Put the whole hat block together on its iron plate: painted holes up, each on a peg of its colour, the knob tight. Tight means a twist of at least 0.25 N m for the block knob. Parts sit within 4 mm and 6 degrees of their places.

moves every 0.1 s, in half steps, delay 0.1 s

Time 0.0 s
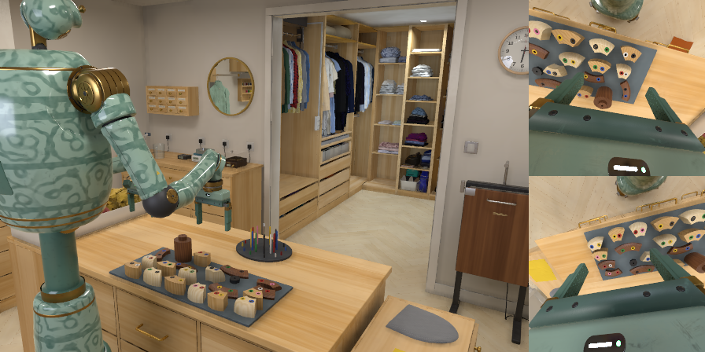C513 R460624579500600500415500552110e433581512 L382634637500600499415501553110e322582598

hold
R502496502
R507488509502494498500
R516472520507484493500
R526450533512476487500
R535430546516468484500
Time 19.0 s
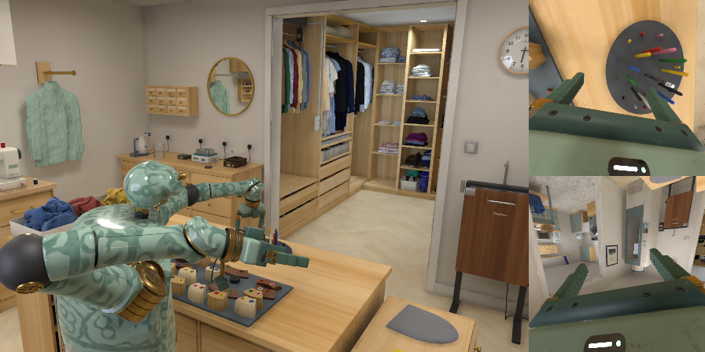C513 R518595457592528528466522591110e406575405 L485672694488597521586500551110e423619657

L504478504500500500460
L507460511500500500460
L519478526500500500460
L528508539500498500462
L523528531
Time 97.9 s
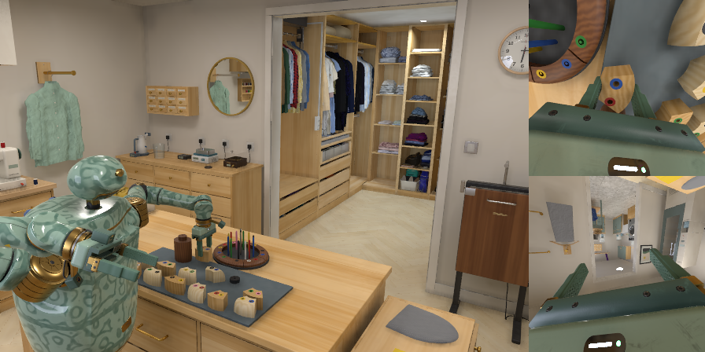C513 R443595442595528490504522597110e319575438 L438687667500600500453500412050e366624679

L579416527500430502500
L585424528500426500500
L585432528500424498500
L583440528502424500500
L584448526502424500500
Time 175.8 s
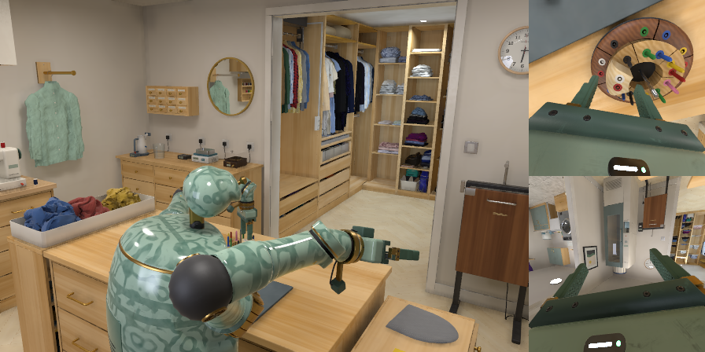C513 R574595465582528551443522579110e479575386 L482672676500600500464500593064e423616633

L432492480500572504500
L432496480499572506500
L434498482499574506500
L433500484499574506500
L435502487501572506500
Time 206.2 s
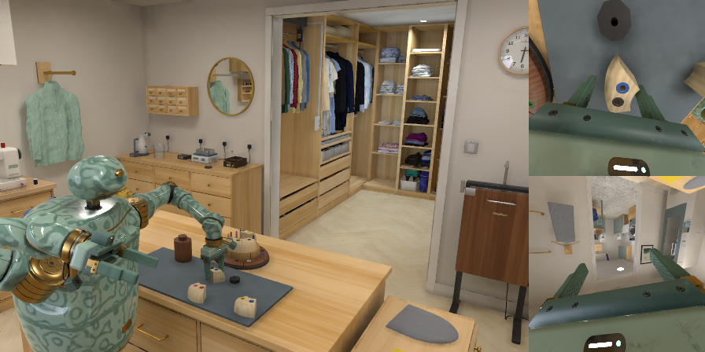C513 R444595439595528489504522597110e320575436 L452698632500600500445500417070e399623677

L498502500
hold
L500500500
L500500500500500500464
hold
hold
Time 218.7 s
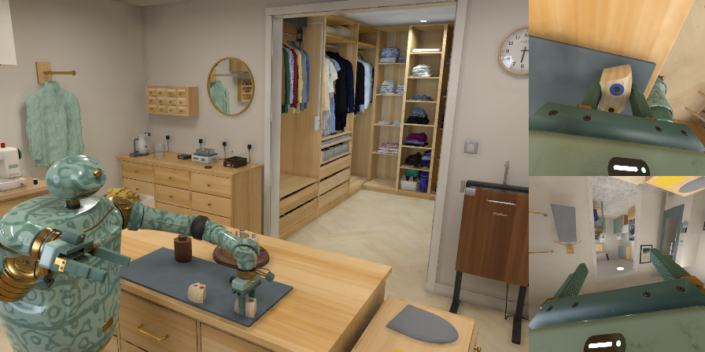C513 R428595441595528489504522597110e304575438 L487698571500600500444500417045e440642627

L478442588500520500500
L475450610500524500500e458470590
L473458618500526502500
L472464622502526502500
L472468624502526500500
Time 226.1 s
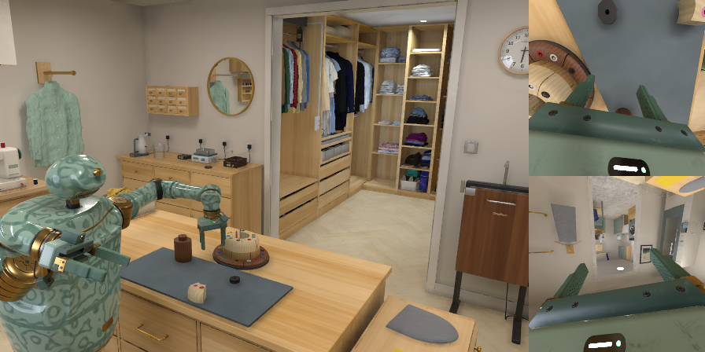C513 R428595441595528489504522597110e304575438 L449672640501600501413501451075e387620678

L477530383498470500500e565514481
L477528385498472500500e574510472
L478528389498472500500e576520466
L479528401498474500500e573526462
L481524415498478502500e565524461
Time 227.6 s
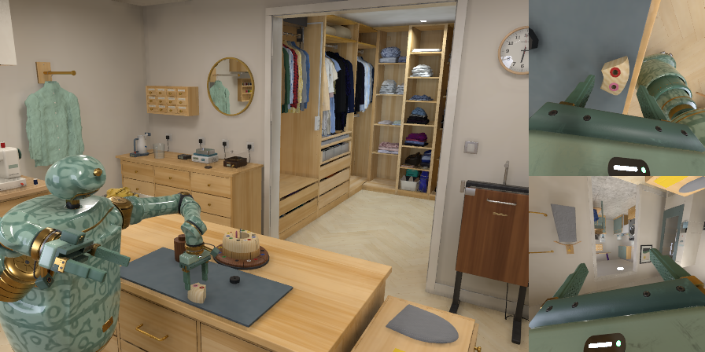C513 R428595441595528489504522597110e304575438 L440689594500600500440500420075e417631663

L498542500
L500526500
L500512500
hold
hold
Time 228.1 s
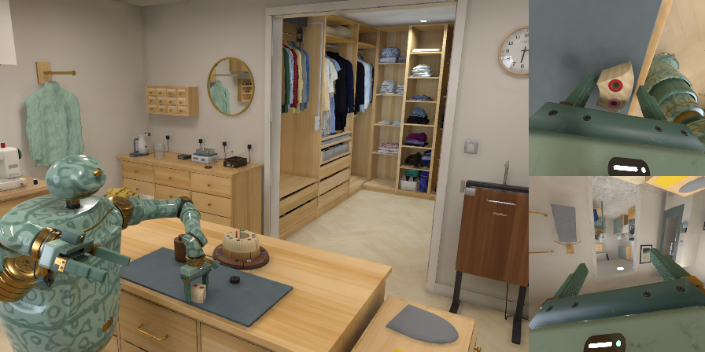C513 R428595441595528489504522597110e304575438 L440699595500600500440500420075e416635663

L498500500500500500463
hold
hold
hold
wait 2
L502472504500496500500
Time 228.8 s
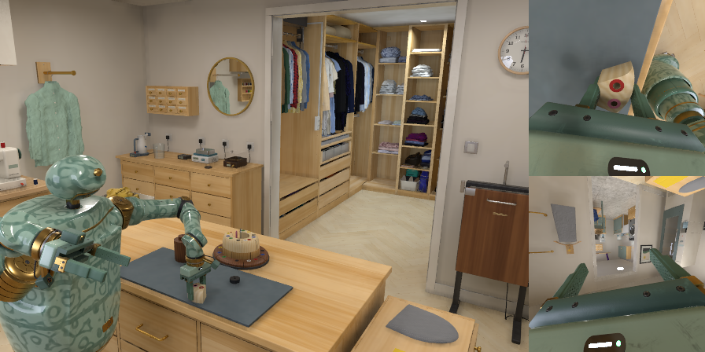C513 R428595441595528489504522597110e304575438 L440699595500600500440500420049e416635663

L503446512500488500500
L506436533500466500500
L512438552500444500500
L515446564500432500500
L516456568500428500500
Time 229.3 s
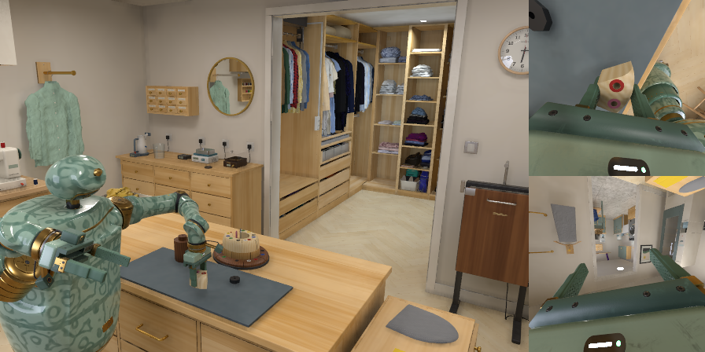C513 R428595441595528489504522597110e304575438 L441686601500600500462500408049e411629668

L516464568500426500500
L514468568500426500500
L514470568500426500500
L514474568500426500500
L516476568500428500500
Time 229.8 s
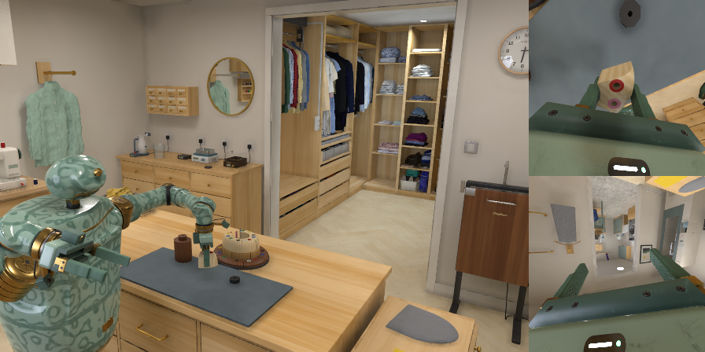C513 R428595441595528489504522597110e304575438 L446676620500600500531500405049e398623675

L516476568502428500500
L514478568502426500500
L514480568500426500500
L514482568500428500500
L514484568502428500500
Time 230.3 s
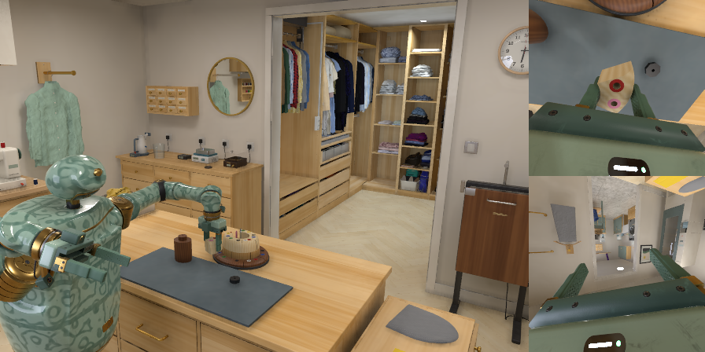C513 R428595441595528489504522597110e304575438 L451670639500600500585500448049e389620678

L516484568502426500500
L514484568500426500500
L514486568500428498500
L514488568502428498500
L514488568502426500500
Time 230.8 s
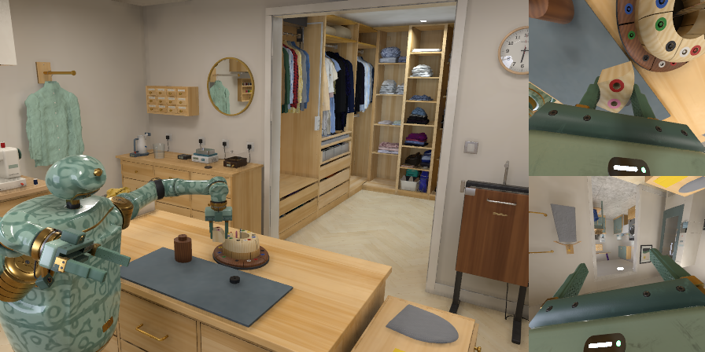C513 R428595441595528489504522597110e304575438 L455666658500600500599500515049e386619678

L515490566500426500500
L515492566500426500500
L515494566502428500500
L517496566502428500500
L517496566500428500500
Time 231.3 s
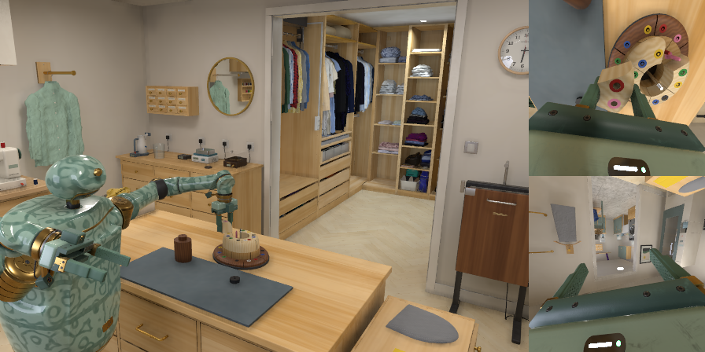C513 R428595441595528489504522597110e304575438 L459664676499600500565501576049e388619678

L517498566500426500500
L515502566502426500500
L515506566502428498500
L517512564502430498500e533502490
L516518558502436500500e538500486
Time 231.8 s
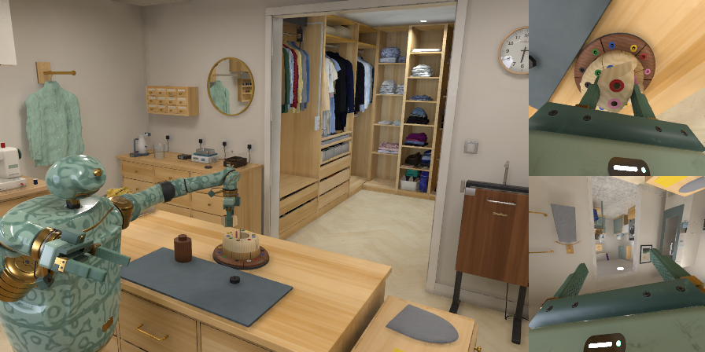C513 R428595441595528489504522597110e304575438 L464664694499600499500501600049e395621676

L514524550502444500500
L510530535502462500500
L506532521502478498500
L503520508502490498500
hold
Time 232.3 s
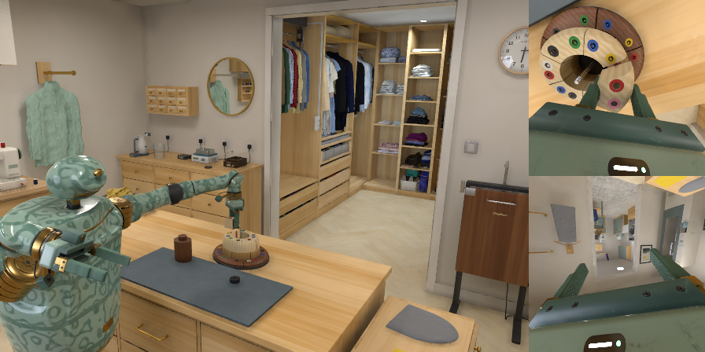C513 R428595441595528489504522597110e304574438 L467672706499600499456501590049e404623672

L500498500
hold
L500500500
L500502500
L500504500500502500500
L500506500
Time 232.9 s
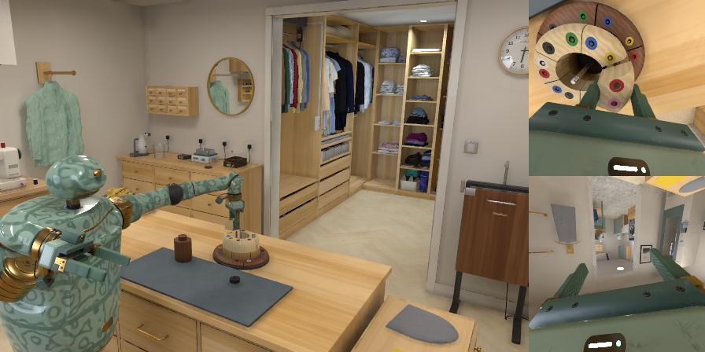C513 R428595441595528489504522597110e304574438 L467673706499600499455500590049e404623672

L500506500
L500506500
L498506500
L498506500
L500504500
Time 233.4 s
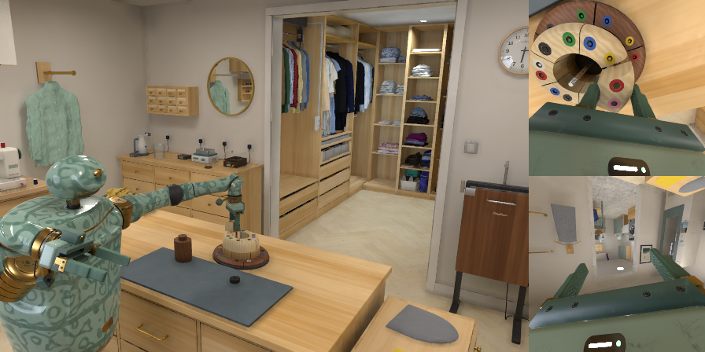C513 R428595441595528489504522597110e304575438 L467675706499600499456500590049e404624672

L500502498
L500502496
L500502496
hold
L500504500
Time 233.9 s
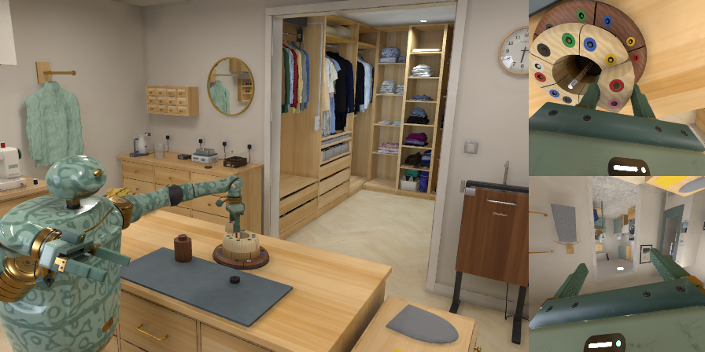C513 R428595441595528489504522597110e304574438 L467676706499600499456500590049e404624672

L500506500
L500508500
L500506500
L498504500
hold
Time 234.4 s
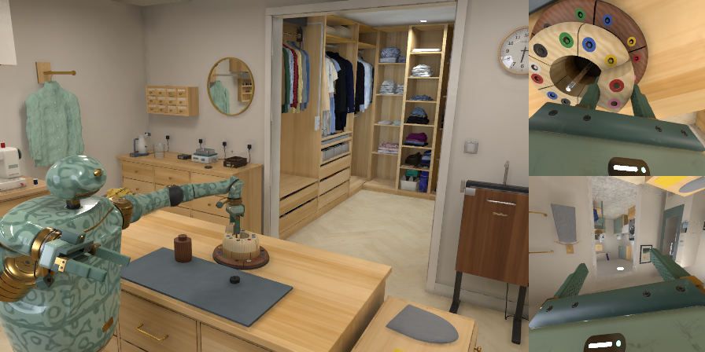C513 R428595441595528489504522597110e304575438 L468678706499600499456500590049e404625672

hold
L500498500
L500500500
L500510500
L500522502
L500532502
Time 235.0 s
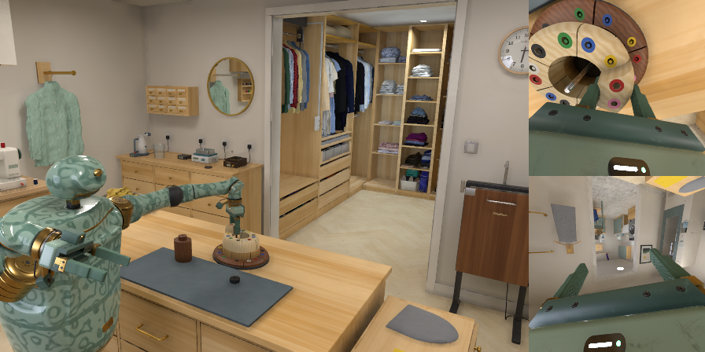C513 R428595441595528489504522597110e304574438 L467679706499600499456500590049e404625672

L498534500
L498526500
L500516502498502500515
L500506502
L500502498500500500500
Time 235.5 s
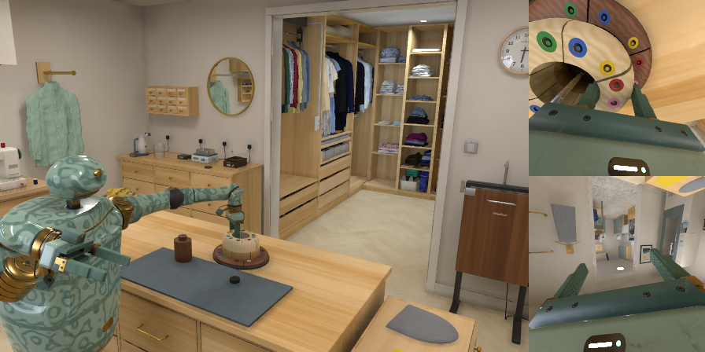C513 R428595441595528489504522597110e304574438 L467687707499600499457501590064e404628672

hold
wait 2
L500498500
hold
L500494500
L498478500
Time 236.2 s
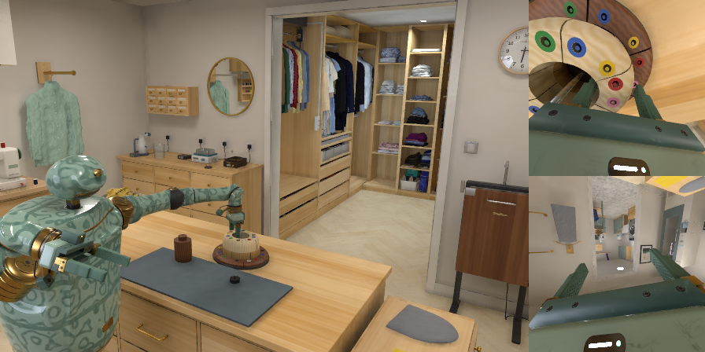C513 R428595441595528489504522597110e304575438 L467687706499600499457501590064e404628672

L498460500
L498438500
L494426497500502500500
L466432484500510500500
L431448468500520500500
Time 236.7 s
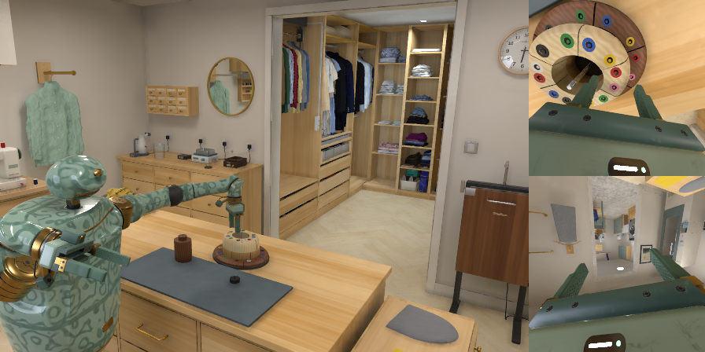C513 R428595441595528489504522597110e304575438 L467674706500600499457501590064e403624672

L406464455500528500500
L395480446500532500500
L392490443498532502500
L392496443498532502500
L392498443498532502500e386480491
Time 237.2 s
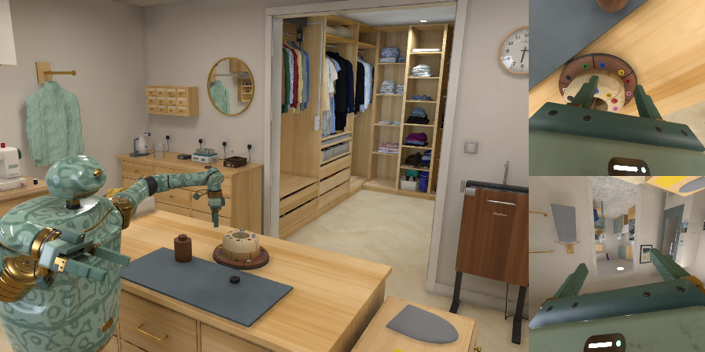C513 R428595441595528489504522597110e304575438 L443666694500600501481499598064e372615680

L396500444498532502500e393490484
L407502449498530502500e406492479
L422502459498524502500e422490477
L439502469498518502500e440492479
L458502477496512502500e459498485
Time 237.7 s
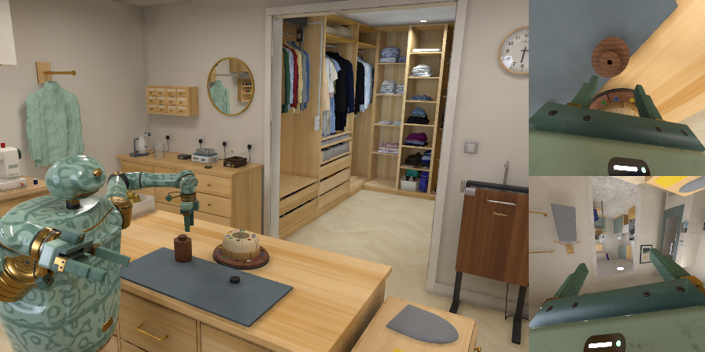C513 R428595441595528489504522597110e304574438 L417666681500600501508499600064e345612676

L479502488498508502500
L493500495
hold
hold
L498516500498490500500
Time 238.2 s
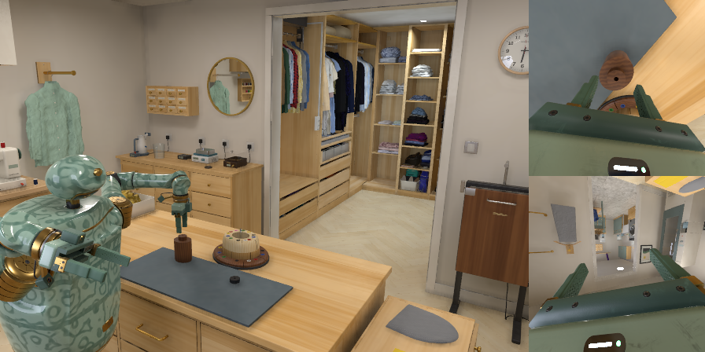C513 R428595441595528489504522597110e304574438 L412666678500600500515500599064e339611674

L498532498498482498500
L500538498500488498500
L500538500500496500500
L500530498
L500518498
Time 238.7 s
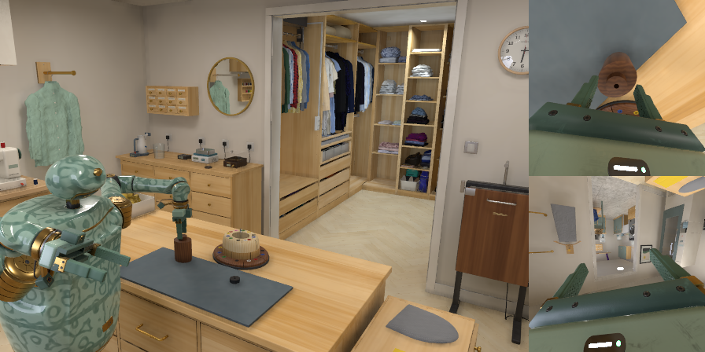C513 R428595441595528489504522597110e304574438 L411674678500600499506501600064e339614674

L498508500
hold
L500500500
hold
L500500500500500500462
hold
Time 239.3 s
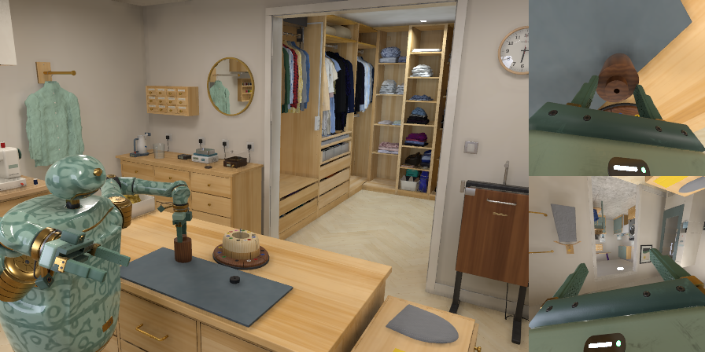C513 R428595441595528489504522597110e304574438 L411676678500600499506501600064e339615674

hold
hold
hold
hold
Le502494500
L500498500e504468498
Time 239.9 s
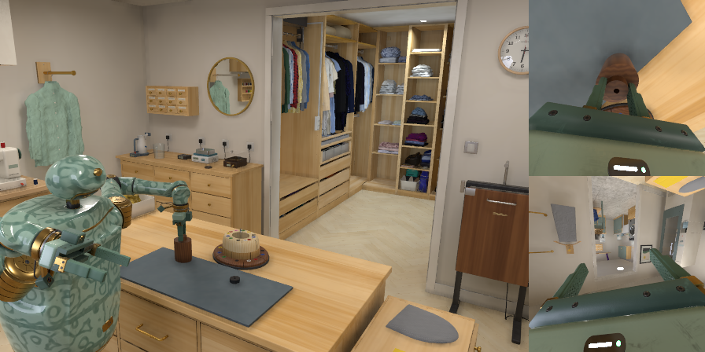C513 R428595441595528489504522597110e304574438 L411676678500600499506501600036e339615674

Le508450497
Le511442493
L500498500502500500500e513440491
Le515444492
Le517444490
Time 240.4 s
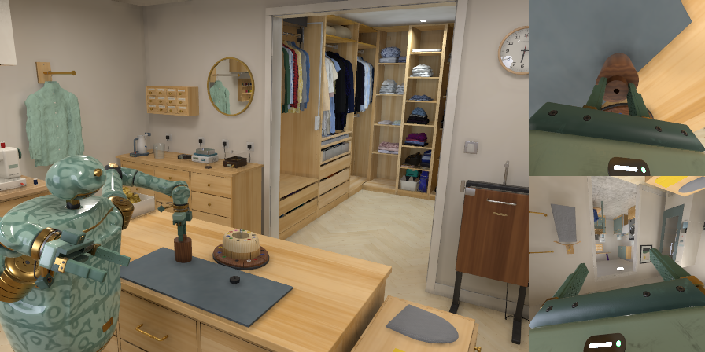C513 R428595441595528489504522597110e304575438 L411676678500600500506500600036e341603673

Le519444488
L500490500e520448486
L504470502e510464487
L516450504500502500500
L541434511500506500500
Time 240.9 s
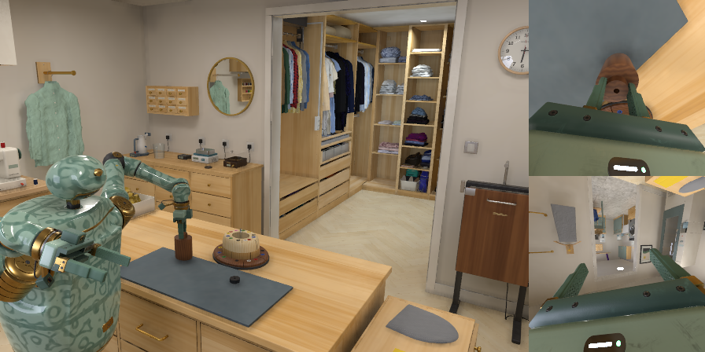C513 R428595441595528489504522597110e304574438 L412672678500600500506500600036e346589670

L567428516500508500500
L585430518500510500500
L592434521500512498500
L596438523500512498500
L598440523502512498500
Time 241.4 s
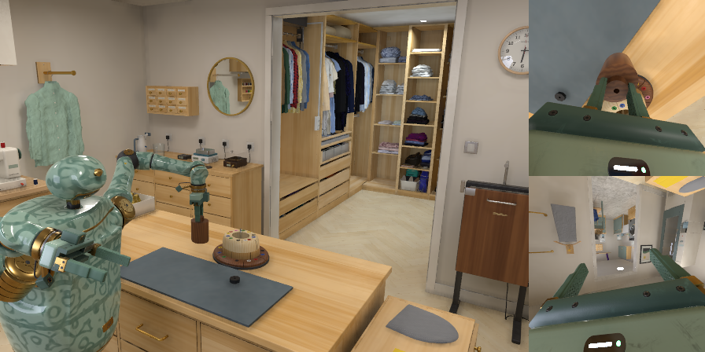C513 R428595441595528489504522597110e304574438 L433654682500600499515501599035e360587672

L600442521502512498500
L600448521502512498500e597512497
L596456521500512498500e600510487
L590464520500512498500
L586476520502512496500
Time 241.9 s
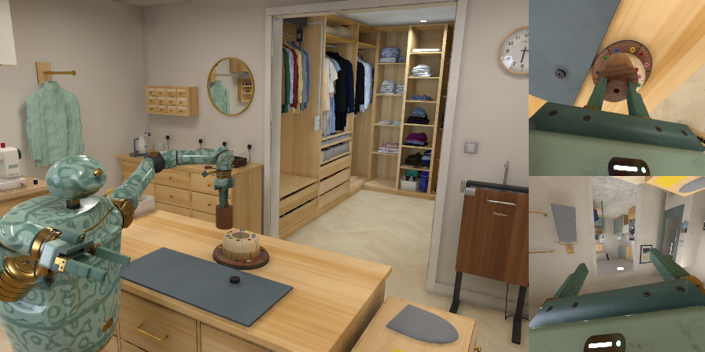C513 R428595441595528489504522597110e304574438 L459641688499600498526502596035e387588671

L581486515502510496500
L559504511502508498500
L534518506
L514514504502502498500
hold
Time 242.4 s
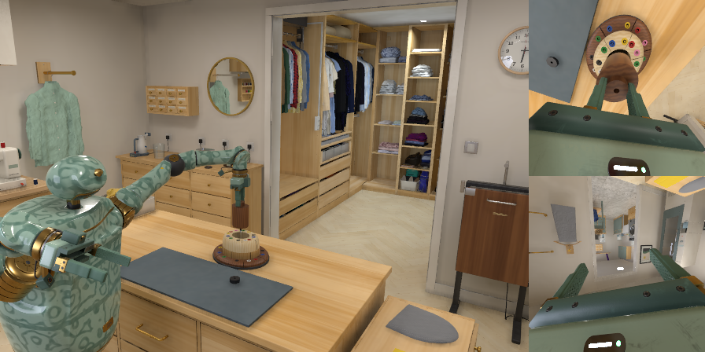C513 R428595441595528489504522597110e304574438 L475642692500600499533501595035e408589662

hold
hold
hold
L498502502
L498504502
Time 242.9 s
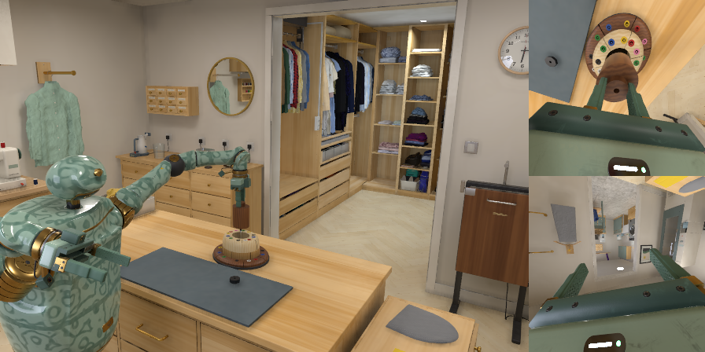C513 R428595441595528489504522597110e304574438 L475642692501600499533501594035e409589662

L496506502502500498500
L496506500
L498504500
L498506500
L500506500
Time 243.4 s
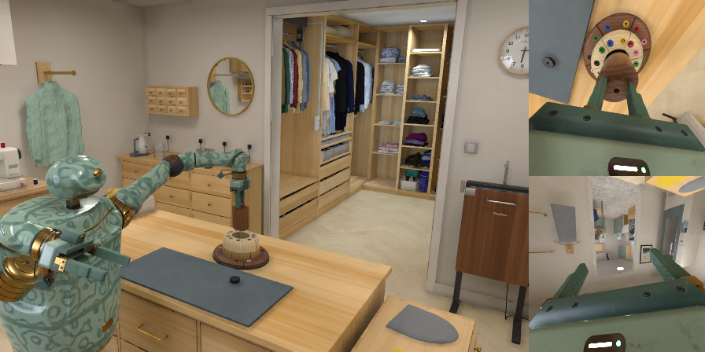C513 R428595441595528489504522597110e304574438 L474644692501600500533499594035e407590663

L500504500
L500502500
L498502500
L498504500
L500506500
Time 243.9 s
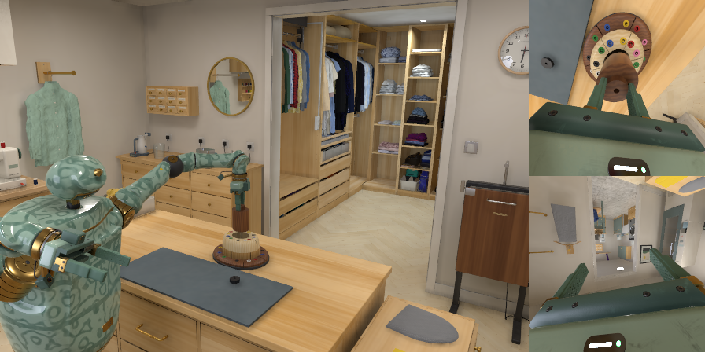C513 R428595441595528489504522597110e304574438 L474646692501600500533499594035e407591664

L500508500
L498508500
L498508500
L500508500
L500508500
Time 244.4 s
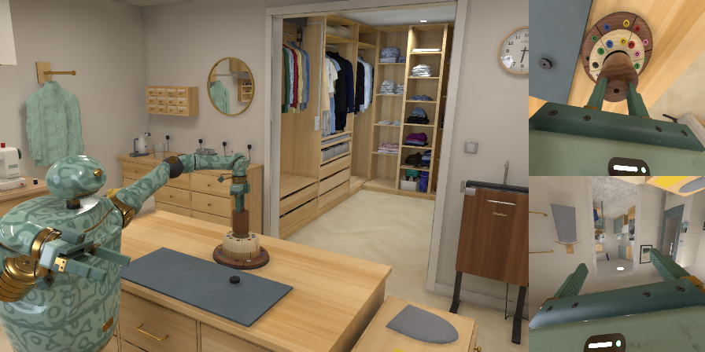C513 R428595441595528489504522597110e304574438 L474649692501600500533499594035e407592664

L500508500
L500512500
L500500502
L500500502
hold
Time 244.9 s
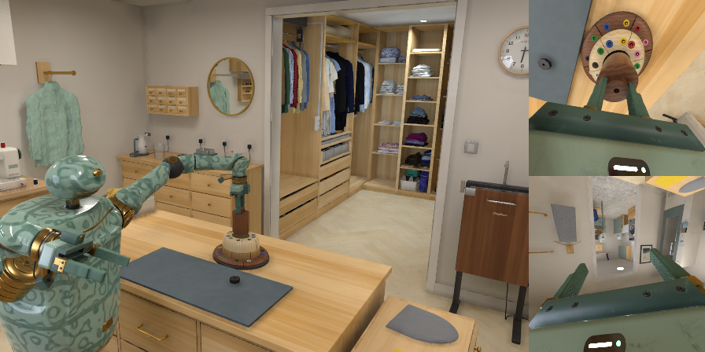C513 R428595441595528489504522597110e304574438 L474649692501600500533499594035e407592664

hold
hold
hold
L498510500
L498524498
L500546500
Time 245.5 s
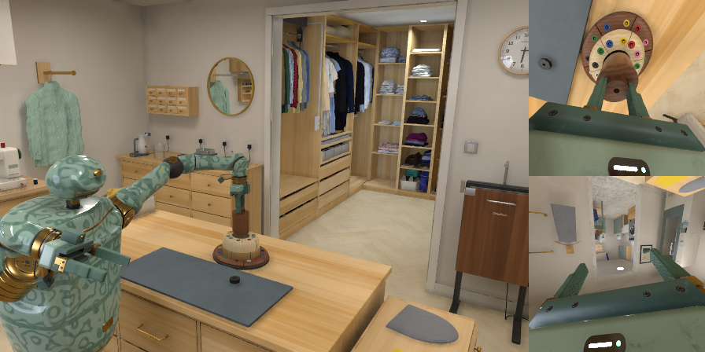C513 R428595441595528489504522597110e304574438 L474649692501600501533499594035e407592664

L500572502
L502572502
L498558500
L498554500
L500556500
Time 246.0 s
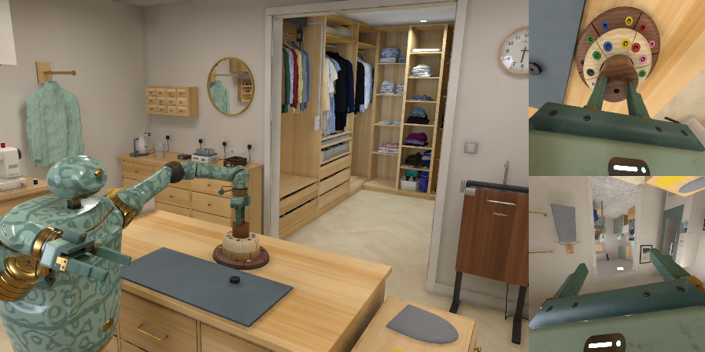C513 R428595441595528489504522597110e304574438 L474664692501600500533500595035e407598667

L500548500
L500536500
L498522498
L498514500
L500506500
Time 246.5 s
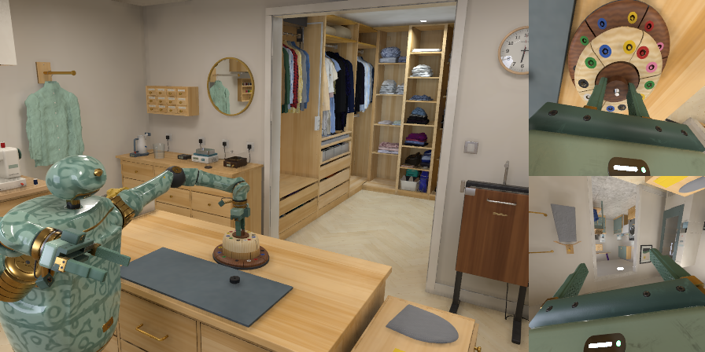C513 R428595441595528489504522597110e304574438 L474676692501600500532499595035e408603668

hold
hold
L500500500500504500500
L500500500500508500500
L500498500500510500500
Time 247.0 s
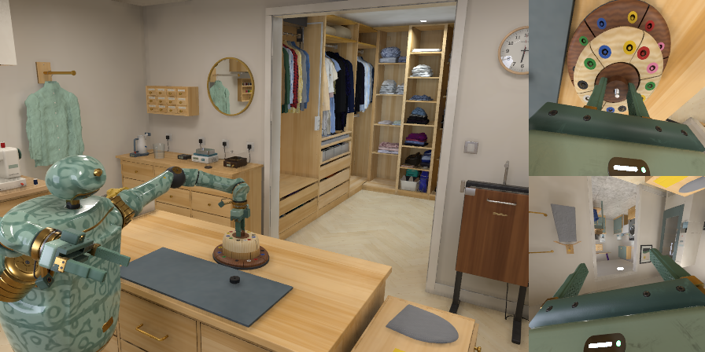C513 R428595441595528489504522597110e304574438 L474677692501600500534499594035e408603668

L498498500500512500500
L498500498500510500500
L500502498500508502516
hold
hold
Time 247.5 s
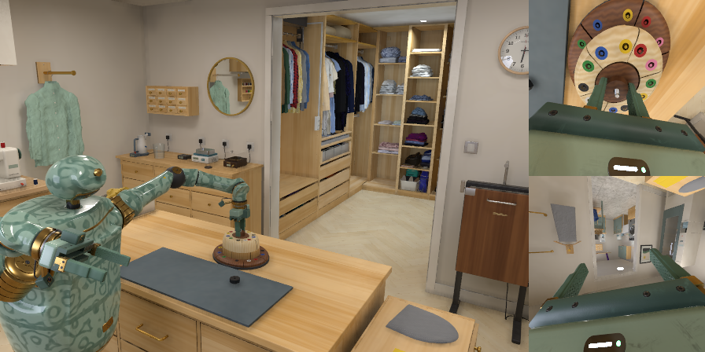C513 R428595441595528489504522597110e304574438 L474677692501600499542500591036e408604668

hold
hold
hold
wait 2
L498494500
L498468502
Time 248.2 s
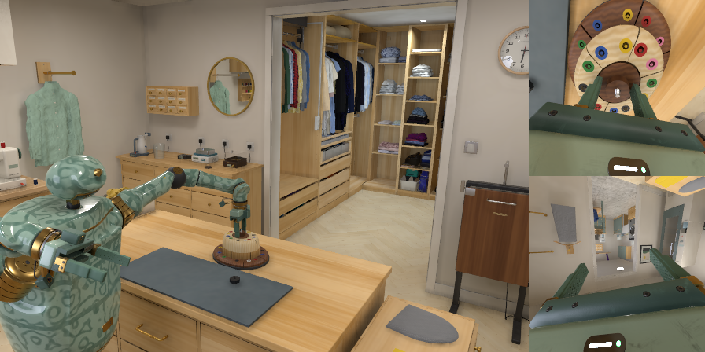C513 R428595441595528489504522597110e304574438 L474677692501600500543500591051e408604667

L499442494500502500512
L499438458502512500500e473474505
L497454417502522500500e469472507
L497486389500530500500e479478504
L496514375500534502500e494488499
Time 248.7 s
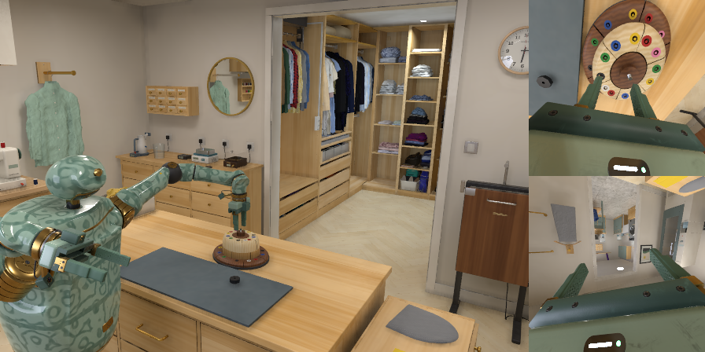C513 R428595441595528489504522597110e304574438 L474666683501600500550499586051e404598668

L496532373500534502500
L496538373498534502500
L496544373498534502500
L498546375498534502500
L497544385498532500500
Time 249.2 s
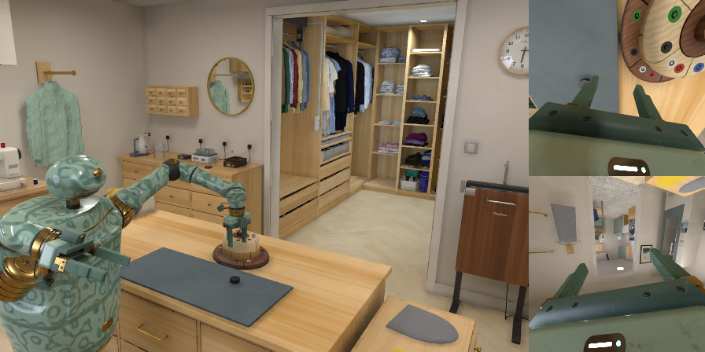C513 R428595441595528489504522597110e304574438 L473673649500600501575499566063e407595665

L497540401498526500500
L496530425498520500500
L498522447496514500500
L499512474496508500500
hold
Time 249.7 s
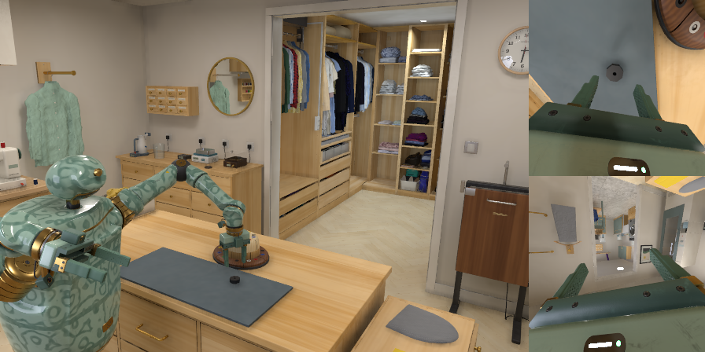C513 R428595441595528489504522597110e304574438 L473682626500600501588500548063e417594657

L498500498
hold
L500502500500498500500
L498516504500490500500
L497534506500484500500
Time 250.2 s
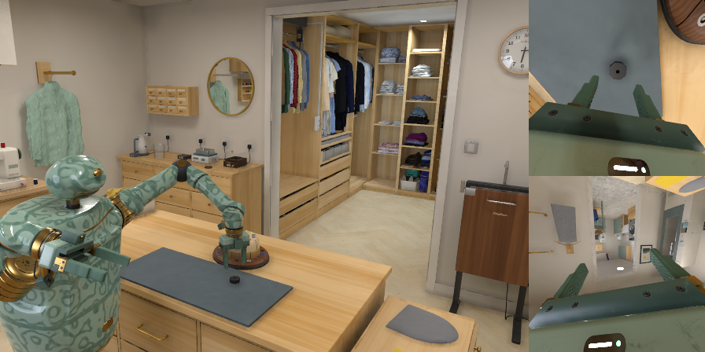C513 R428595441595528489504522597110e304574438 L473683624500600500588500547063e418594657

L498548504500486500500e512526501
L498556502500490500500e516530498
L498552502e517528496
L500544500
L500530500
